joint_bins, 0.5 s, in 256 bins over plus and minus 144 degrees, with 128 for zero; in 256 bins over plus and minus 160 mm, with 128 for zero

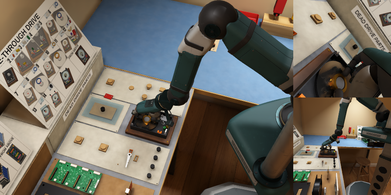R joints -47 54 118 -31 -12, 389 368 32, 11 -6 -99, 55 84 1, 18, tips 15 23 107, 17 69 108, 6 44 68. Torso joints 740. Base. Camera -340 606 1145, 59 -19 -79, -31 -95 0

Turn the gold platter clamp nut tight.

130 130 131 120 164 8 128 130 128 128 126 127 128 129 127 128 128 128 128
